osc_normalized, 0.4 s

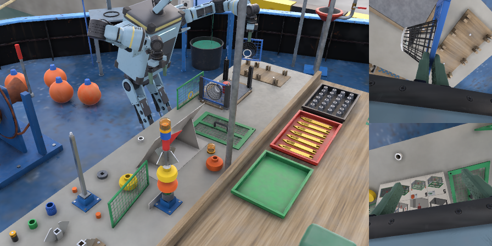R 339 -333 349, 0 0 -100, 0 100 0, 110. L 498 469 355, -1 2 -100, -36 93 2, 7. Base. Camera 1522 -1695 1300, -48 66 -58, 81 59 0

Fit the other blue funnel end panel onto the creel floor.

[0.000, 0.000, 0.000, 0.000, 0.000, 0.000, -1.00, -0.191, -0.221, 0.080, -0.012, 0.000, -0.434, 1.00, 0.000, 0.000, 0.000]
